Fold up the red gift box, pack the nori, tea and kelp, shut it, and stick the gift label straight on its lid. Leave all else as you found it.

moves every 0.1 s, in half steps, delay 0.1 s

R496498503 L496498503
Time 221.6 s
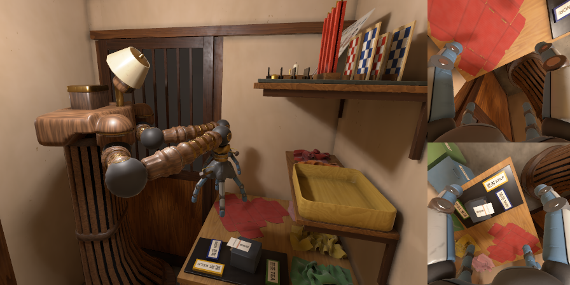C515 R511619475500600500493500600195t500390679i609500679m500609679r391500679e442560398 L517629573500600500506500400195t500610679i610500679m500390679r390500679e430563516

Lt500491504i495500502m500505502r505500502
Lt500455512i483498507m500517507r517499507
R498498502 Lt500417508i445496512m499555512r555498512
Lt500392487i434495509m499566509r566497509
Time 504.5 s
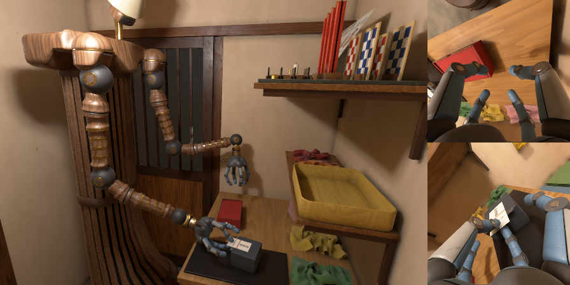C515 R525675476589517457485599507006t500493676i585500679m500518679r415500679e373608501 L545657597505596474478527594070t500545679i545500679m500455679r455500679e438605615

Rt500513494m500492497
Rt500514493m500492497
Rt500515491m500492497
R494498501t500517486
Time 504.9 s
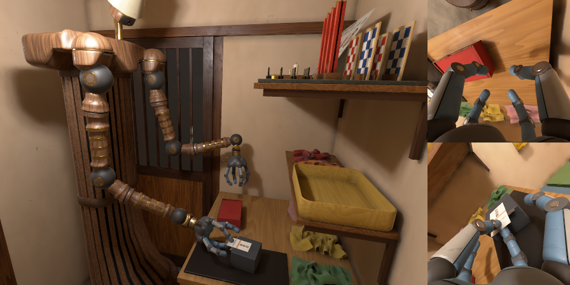C515 R525674476589517457485599507000t500496677i585500679m500512677r415500679e374608501 L545657597505596474478527594070t500545679i545500679m500455679r455500679e438605615

R492486502t500510493m499491496
R490470503t500505496
R489454504t500501498
R486438504t500496500
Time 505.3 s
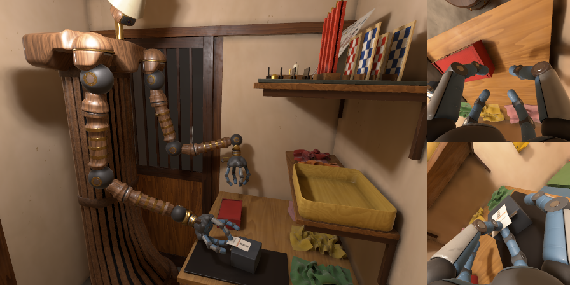C515 R524670477589517457484598507000t500499674i585500679m500514679r415500679e371608501 L546657597505596474478527594070t500545679i545500679m500455679r455500679e438605615

R489424504t500494501
R490418503
R492422502
R494440501t500515490
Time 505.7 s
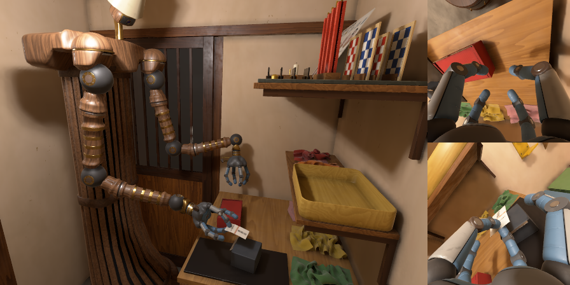C515 R522654478589518458484598507000t500492676i585500679m500509677r415500679e362607503 L545657597505596474478527594070t500545679i545500679m500455679r455500679e438605615

R494460501t500519488
R496478500t500518488
R497492499t500518487
Rt500517487
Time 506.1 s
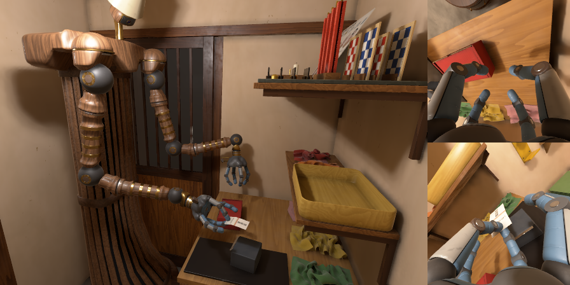C515 R521646478589518458484598507000t500502671i585500679m499514679r415500679e358606504 L545657597505596474478527594070t500545679i545500679m500455679r455500679e439605615

Rt500513490
hold
hold
hold
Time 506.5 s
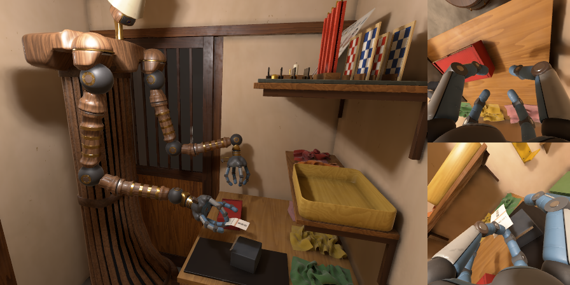C515 R521646478589517457484599507000t500508667i585500679m499519681r415500679e358606504 L545657597505596474478527594070t500545679i545500679m500455679r455500679e438605615

R498500501
hold
hold
hold
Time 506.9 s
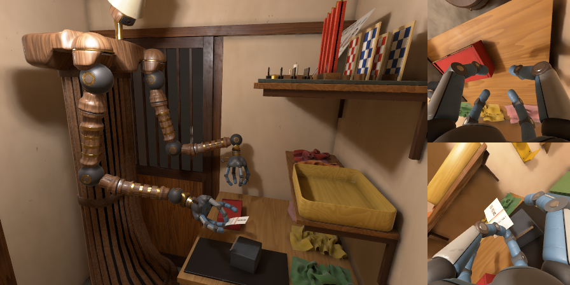C515 R521647478589517457484599507000t500510666i585500679m499519682r415500679e358606504 L545657597505596474478527594070t500545679i545500679m500455679r455500679e438605615

R499498514503498505500
R501498532503496510500
R499498554505494516500
R501498572506492522500
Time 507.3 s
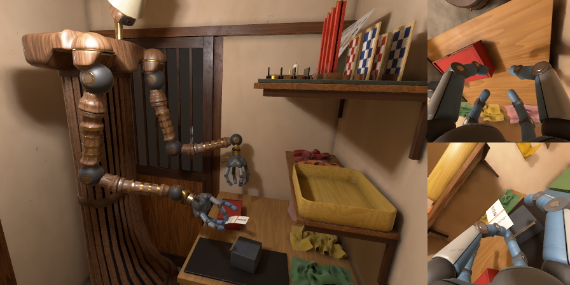C515 R522647483589522460479597509000t500510665i585500679m499519682r415500679e358606505 L545657597505596474478527594070t500545679i545500679m500455679r455500679e438605615

R504500581508490525500
R506500587509490527500
R504500589508488530500
R506500587508488530500
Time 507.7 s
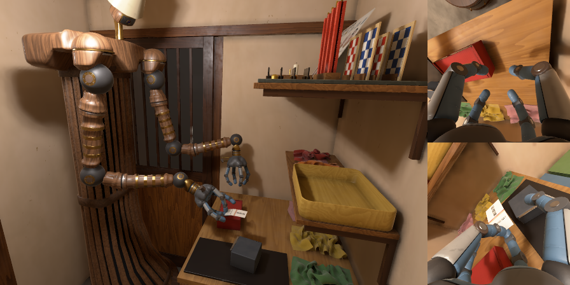C515 R523648502585542468460591512000t500511665i585500679m499519682r415500679e360606504 L545657597505596474478527594070t500545679i545500679m500455679r455500679e438605615

R505500586509490527500
R505500583508490525500
R505506579507492524500
R504510577508492521500
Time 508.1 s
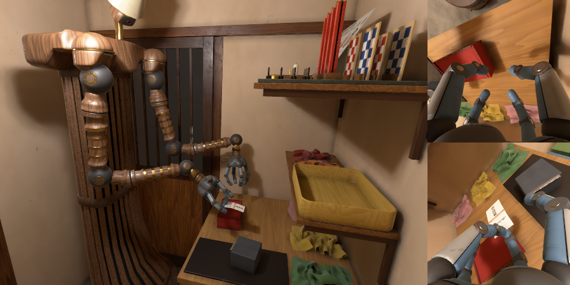C515 R524649521577559477442580513000t500511665i585500679m499519682r415500679e369608504 L545657597505596474478527594070t500545679i545500679m500455679r455500679e438605615

R504514572507492519500
R504514570505494516500
R503516568505494516500
R504518565505494516500
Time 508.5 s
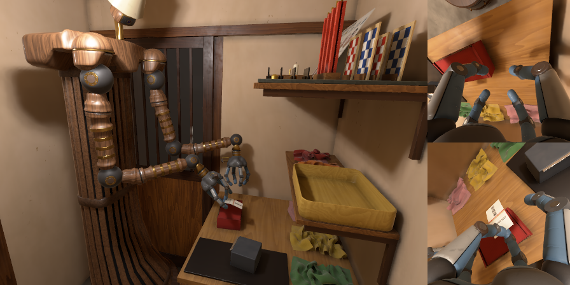C515 R525652536570569482432572513000t500511665i585500679m499519682r415500679e380608505 L545657597505596474478527594070t500545679i545500679m500455679r455500679e438605615

R504518565505494513500
R503518563505496513500
R501514553504496511500
R501508537502496508500
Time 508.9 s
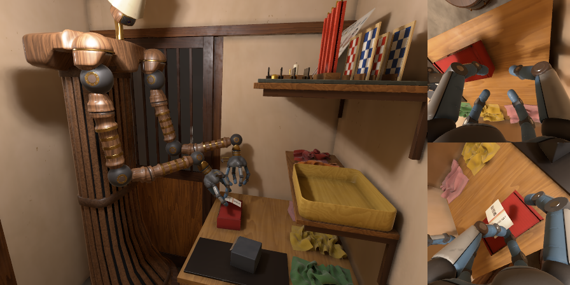C515 R526657552563577487424564512000t500511665i585500679m499519682r415500679e391607506 L545657597505596474478527594070t500545679i545500679m500455679r455500679e438605615

R499504517
hold
hold
hold
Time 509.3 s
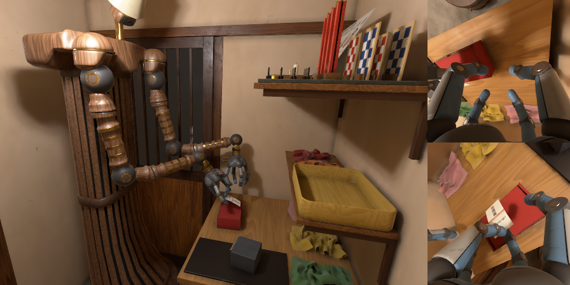C515 R526658556561579489422562512000t500511665i585500679m499519682r415500679e395607507 L545657597505596474478527594070t500545679i545500679m500455679r455500679e438605615

hold
L502498485499500503500
L510498466499500505500
L519498442497500511500
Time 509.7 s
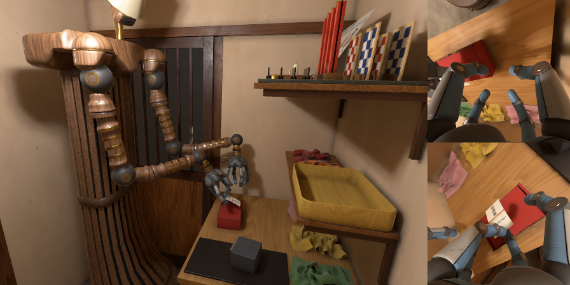C515 R526658556561579489422562512000t500511665i585500679m499519682r415500679e395607507 L546657595504596473477527594070t500545679i545500679m500455679r455500679e439605614

L526498419495500515500
L529498408495502515500
L529500408495502515500
L522500408494500513500
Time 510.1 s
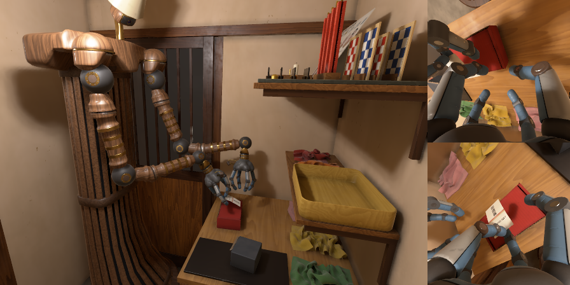C515 R526658555561579489422562512000t500511665i585500679m499519682r415500679e395607507 L552658578493595470475527593070t500545679i545500679m500455679r455500679e451601610

R496500500 L511500409494500510500
R496510500501500502500 L494504415497500507500
R493522500 L480506419
R492528498500502500500 L470510422
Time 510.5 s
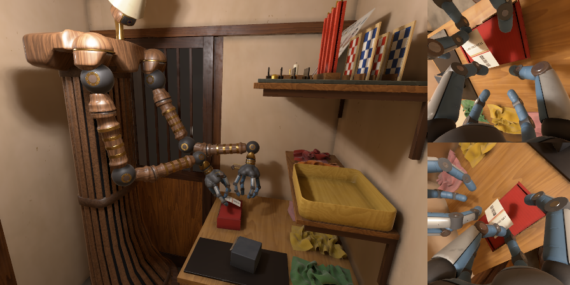C515 R526660556560579489422561512000t500511665i585500679m499519682r415500679e395607507 L553659558486594468473528592070t500545679i545500679m500455679r455500679e461596603

R492530498499502498500 L468512426
R490530499499502491500 L465522442
R488524500496500481500 L467532459
R485520502496500477500 L470538481
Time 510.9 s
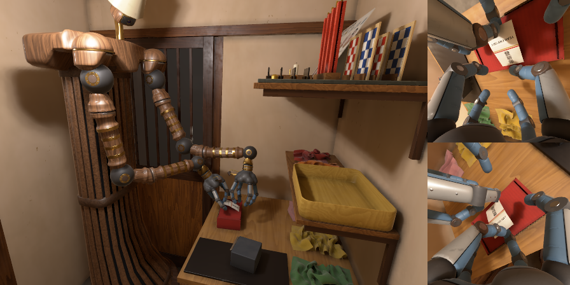C515 R524667555563577487424564513000t500511665i585500679m499519682r415500679e394607507 L547663544486594468473528592070t500545679i545500679m500455679r455500679e458597599

R488516503497500479500 L476538495
R491510501499498487500 L485532502
L494524501
R499498498499500498500 L500518500
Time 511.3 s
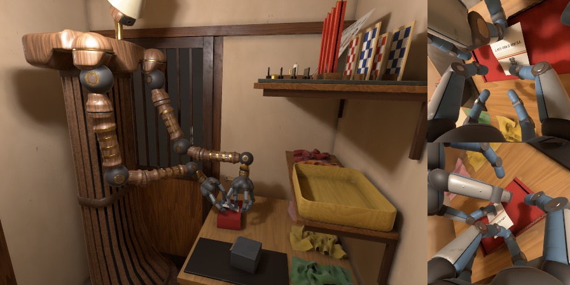C515 R523670556572568487433573511000t500511665i585500679m499519682r415500679e387608507 L543671543486594467473528592070t500545679i545500679m500455679r455500679e454598600

L500514500
L497512499
Lt500505502
Lt500506503
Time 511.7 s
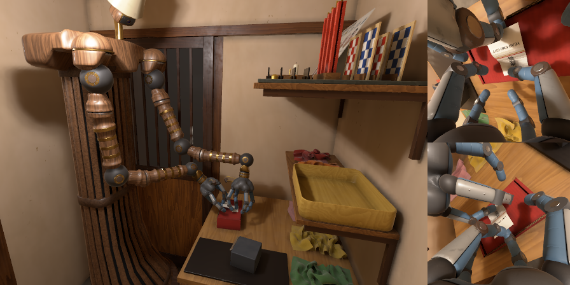C515 R523670556572568486433574510000t500510665i585500679m499519682r415500679e387608507 L543672543486594468472527592066t500541677i545500679m500455679r455500679e455598600

Lt500507503
Rt500486511m500499500 Lt500508503
Rt500486509m500500501 Lt500508504
Rt500490504m500501500 Lt500509504
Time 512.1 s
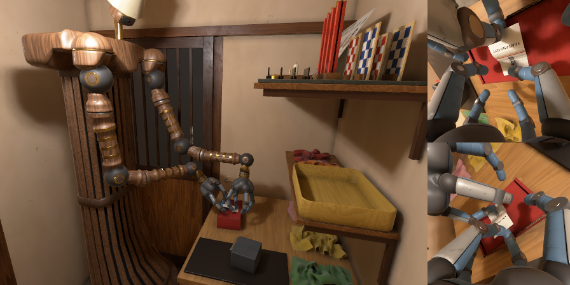C515 R523670556572568486433574510000t500505670i585500679m499518682r415500679e387608507 L543672543486594469472527592066t500541677i545500679m500455679r455500679e455598600

Rt500490503 Lt500509504
Rt500490503 Lt500510504
Rt500490503 Lt500510504
Rt500490502 Lt500511504
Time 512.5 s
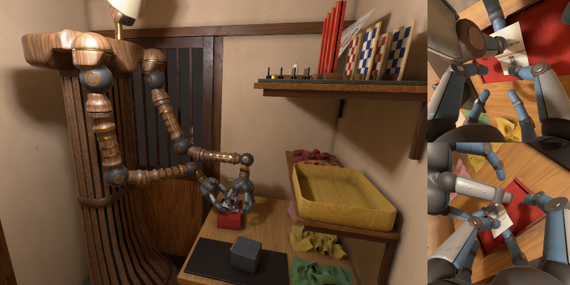C515 R523670556572568486433574510010t500491675i585500679m499520682r415500679e387608507 L543672543486594469472526592067t500542678i545500679m500455679r455500679e455598599

Rt500488503
Rt500485505m500499499 Lt500512503
Rt500481507
Rt500485505m501498500 Lt500512503
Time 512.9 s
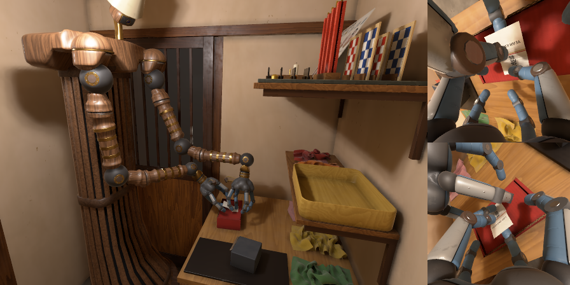C515 R523670556572568486433574510025t500475680i585500679m499519681r415500679e387608507 L543672543486594469472526592068t500543678i545500679m500455679r455500679e455598599

Lt500513504
hold
Rm501500501
R496500500m501501501 Lt500513504
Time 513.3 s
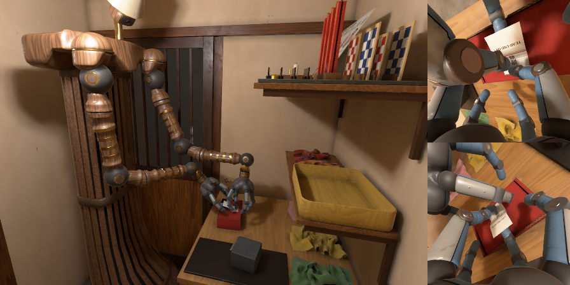C515 R523670556572568486433574510035t500463684i585500679m499518682r415500679e387608507 L543672543486594469472527592068t500543678i545500679m500455679r455500679e455598599

R489498502m501502501
R483498503m501503500 Lt500514504
R477496504
R466492506m502502499
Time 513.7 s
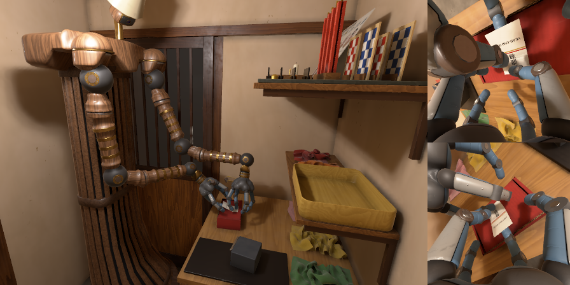C515 R521670556572568486433574511039t500463684i585500679m499522684r415500679e386608506 L543672543486594469472526592068t500543678i545500679m500455679r455500679e455598599

R457490507m501500498 Lt500514504
R453488500m500497498
R449482481m498494498
R444476464m497493498
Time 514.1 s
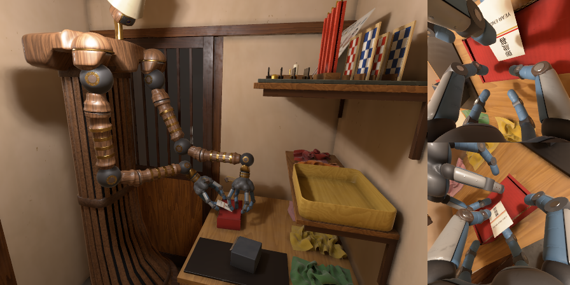C515 R512667556572568486433574510038t500463684i585500679m501521681r415500679e379608505 L543672543486594469473527592069t500545679i545500679m500455679r455500679e455598599

R440472447m496494499 Lt500513503
R441470440m498495499
R441470440m500498501 Lt500512503
R447472446m503504502
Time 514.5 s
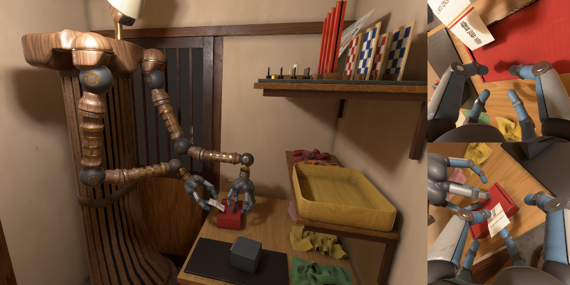C515 R499661545572568487433573511031t500463684i585500679m497514680r415500679e361607502 L543672543486594469473527592070t500545678i545500679m500455679r455500679e455598599

R461478458m505509504
R476488475m506509503 Lt500511504
R489496490m504507501
Rm501506500 Lt500510504
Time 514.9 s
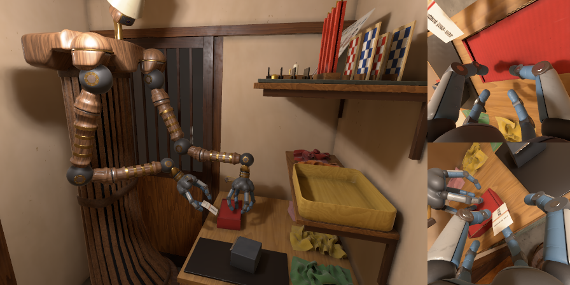C515 R491657537572568487433573511039t500463684i585500679m503522684r415500679e348604500 L543672543486594469473527592070t500545678i545500679m500455679r455500679e455598599

Rm496503499 Lt500510503
Rm493498498
Rm491491497
Rm492493498
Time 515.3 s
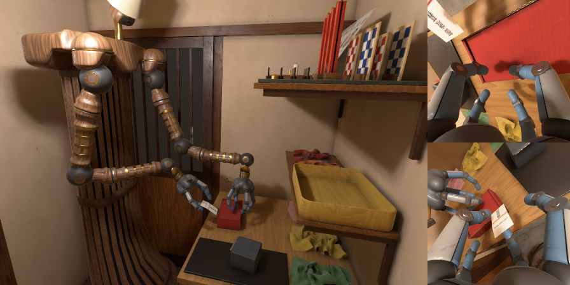C515 R492657537572568486433574510042t500463684i585500679m499525682r415500679e348604500 L543672543486594469473527593069t500544679i545500679m500455679r455500679e455598599

Rm497494499 Lt500510503
Rm503494499
Rm510495500
Rm510499501
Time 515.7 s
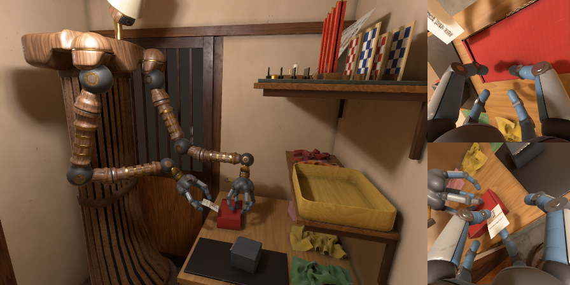C515 R492657537572568486433574510033t500463684i585500679m495515680r415500679e348604500 L543672543486594469473527593069t500544678i545500679m500455679r455500679e455598599

Rm510504502
Rm506509502 Lt500509503
Rm500506501
Rm492506501
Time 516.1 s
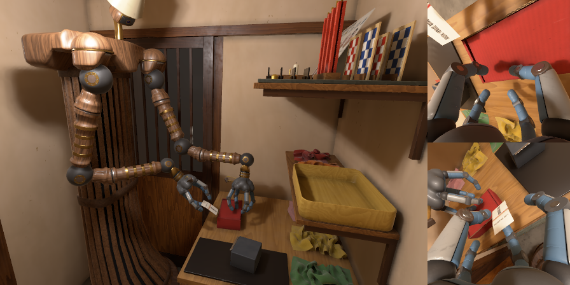C515 R492657537572568486433574510037t500463684i585500679m507520682r415500679e348604500 L543672543486594469473527593069t500544678i545500679m500455679r455500679e455598599

Rm490504500
Rm490502499
Rm492498498
Rm496493498
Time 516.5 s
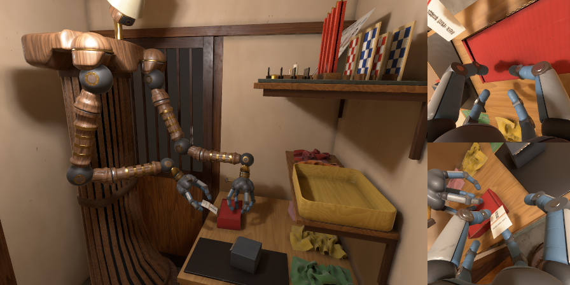C515 R492657537572568486433574510041t500463684i585500679m495523682r415500679e348604500 L543672543486594469473527593069t500544678i545500679m500455679r455500679e455598599

Rm503494499
Rm510494500
Rm510494499 Lt500508503
Rm510497500
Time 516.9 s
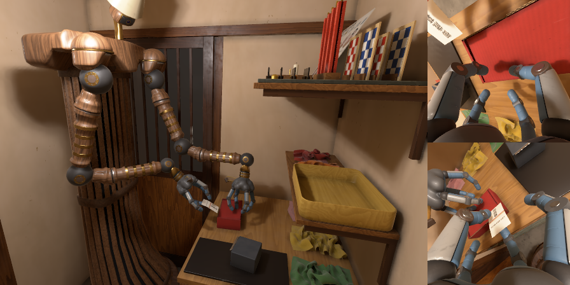C515 R492657537572568486433574510034t500463684i585500679m499517681r415500679e348604500 L543672543486594469473527593069t500544678i545500679m500455679r455500679e455598599

Rm506501501
Rm501506502
Rm493507502
Rm490506501
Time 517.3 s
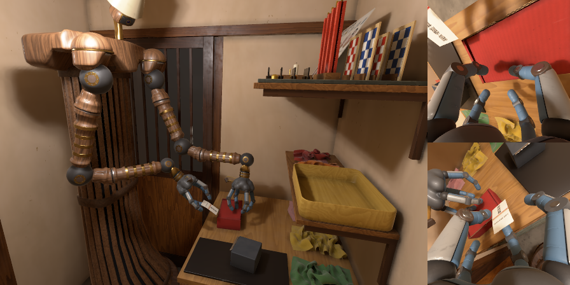C515 R492657537572568486433574510034t500463684i585500679m506517682r415500679e348604500 L543672543486594469473527593069t500544678i545500679m500455679r455500679e455598599

Rm490506500 Lt500508502
Rm491504499
Rm496501499
Rm502496499
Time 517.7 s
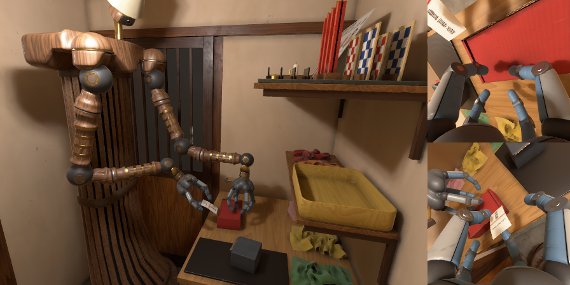C515 R492657537572568486433574510041t500463684i585500679m493524682r415500679e348604500 L543672543486594469473527593069t500544678i545500679m500455679r455500679e455598599

Rm510494500
Rm510494500
Rm510494499 Lt500509503
Rm507495499
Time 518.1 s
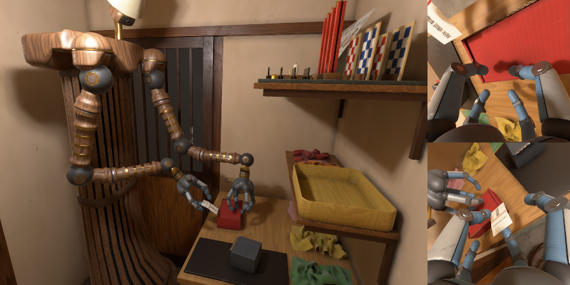C515 R492657537572568486433574510036t500463684i585500679m502518682r415500679e348604500 L543672543486594469473527592069t500544678i545500679m500455679r455500679e455598599

Rm502497499
Rm494501500 Lt500509504
Rm490506501
Rm490506500
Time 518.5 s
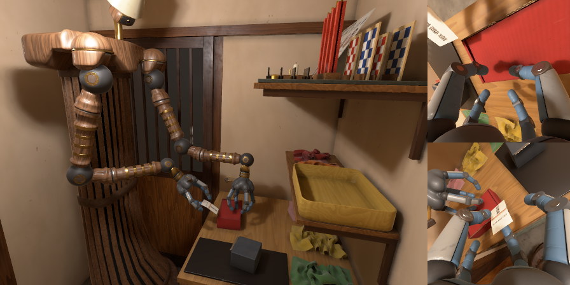C515 R492657537572568486433574510033t500463684i585500679m503516681r415500679e348604500 L543672543486594469473527592069t500544678i545500679m500455679r455500679e455598599

Rm490506500
Rm494506501
Rm501504502
Rm509499501
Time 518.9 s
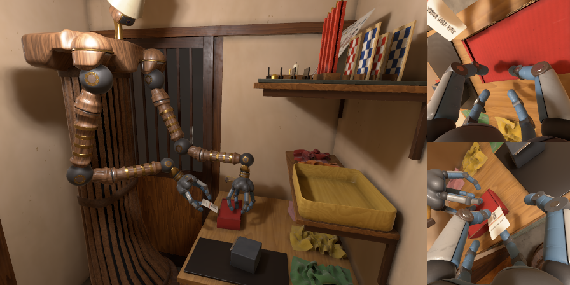C515 R492657537572568486433574510041t500463684i585500679m492523682r415500679e348604500 L543672543486594469473527593069t500544679i545500679m500455679r455500679e455598599

Rm510494500
Rm510494499
Rm508494499 Lt500509503
Rm504494498
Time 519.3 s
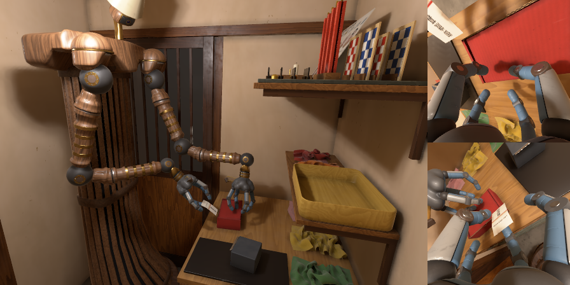C515 R492657537572568486433574510036t500463684i585500679m504519682r415500679e348604500 L543672543486594469473526593069t500544679i545500679m500455679r455500679e455598599

Rm497496498
Rm490499498
Rm490505500
Rm490506501
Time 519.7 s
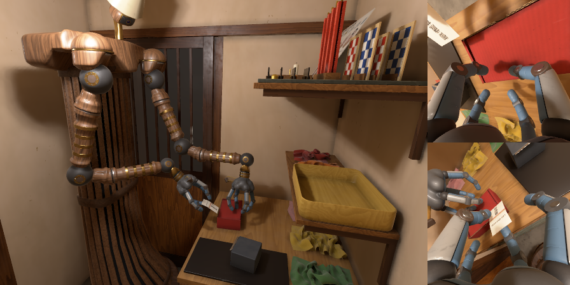C515 R492657537572568486433574510032t500463684i585500679m500515680r415500679e348604500 L543672543486594469473526593069t500544679i545500679m500455679r455500679e455598599

Rm493509502
Rm498509503
Rm506507503
Rm510499501
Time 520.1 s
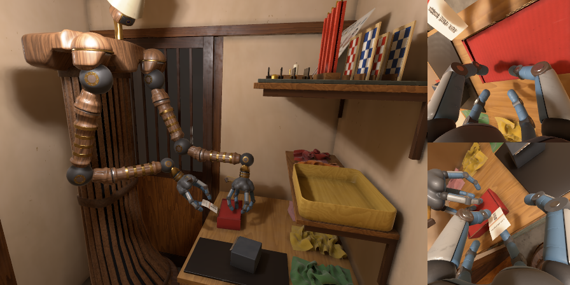C515 R492657537572568486433574510042t500463684i585500679m493525682r415500679e348604500 L543672543486594469473526593069t500544679i545500679m500455679r455500679e455598599

Rm510494500
Rm510494499
Rm506493498
Rm500491496 Lt500509502
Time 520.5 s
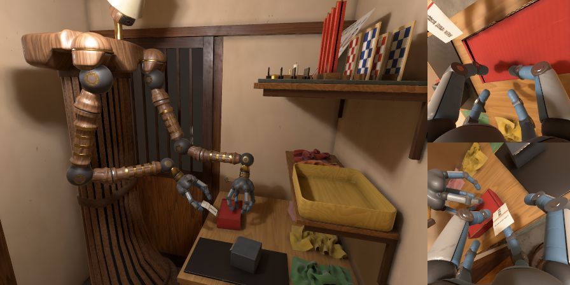C515 R492657537572568486433574510038t500463684i585500679m506521683r415500679e348604500 L543672543486594469473526593069t500544679i545500679m500455679r455500679e455598599

Rm491491496
Rm490495497
Rm490502499 Lt500509503
Rm492507501
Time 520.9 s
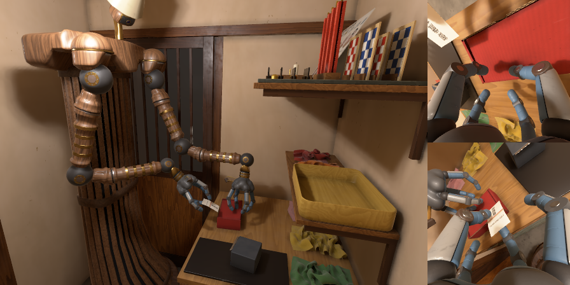C515 R492657537572568486433574510030t500463684i585500679m498512679r415500679e348604500 L543672543486594469473527592069t500544678i545500679m500455679r455500679e455598599

Rm496510503
Rm503513505
Rm510509504
Rm510503502
